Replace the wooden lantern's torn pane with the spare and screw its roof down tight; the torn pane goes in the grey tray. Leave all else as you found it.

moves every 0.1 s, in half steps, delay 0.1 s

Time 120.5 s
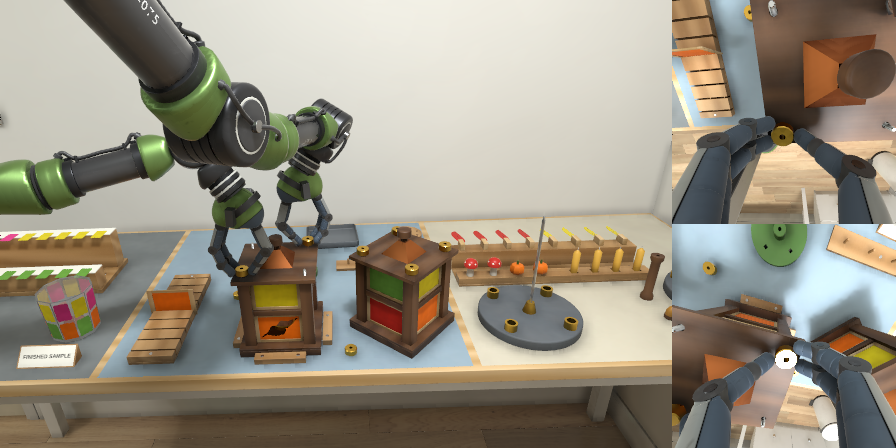C525 R481608468506600501596494528021t500480645i512519647m488519647e462532395 L453608439495600502596506474022t500520645i512481646m488481646e357554411

R496498501503652503500t500498500i500502500m500502500 L502496493497652497500i500498500m500498500
R498498501501654502500t500498500 L500498494499654498500t500501500i500498500
R498500501501656502500m500501500 L497500497499656498500i500498500
R501500502500648500500i500501500 L495502497500648500500t500502501m500499500
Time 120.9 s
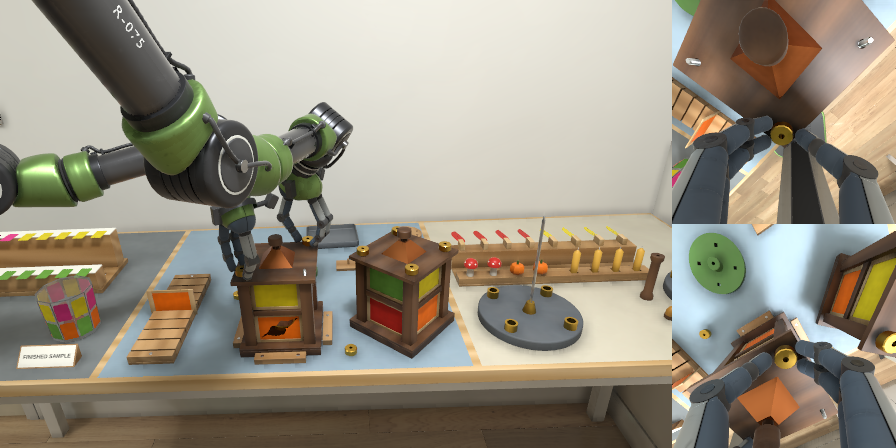C525 R481608469505600497586494449026t500478645i512521647m488521647e459541384 L453608439498600505547506412025t500521644i512479646m488479646e366553415

R498500501503608500500m500501500 L495500497498608501500
R498498501503562500500 L496498495498562501500
L497498497
Rt500499501
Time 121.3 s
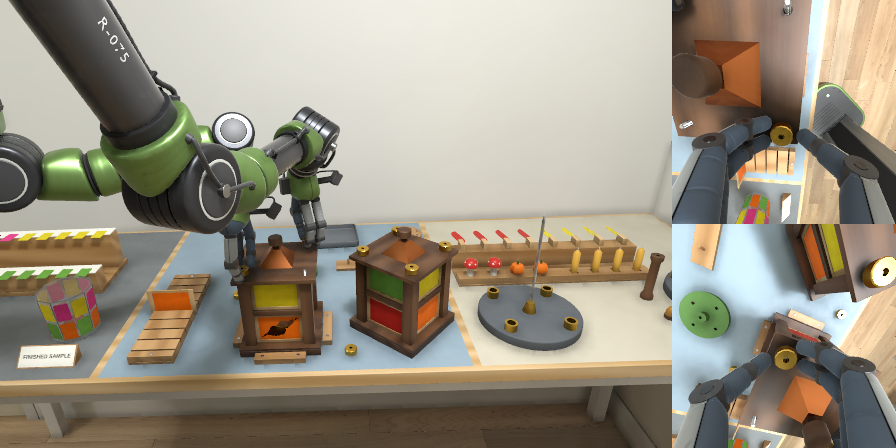C525 R481608469503600495545495411027t500477645i512522647m488522647e455545376 L453608439501600505493505400028t500523645i512478646m488478646e374552419

hold
hold
Rt500504500i500496500m500496500 Lt500496500i500504500m500504500
R499500498500498500500t500506500i500495500m500495500 L499500498500498500500t500495500i500505500
R497500500500496500500t500506500i500495500m500495500 L497500500500496500500t500495500m500504500
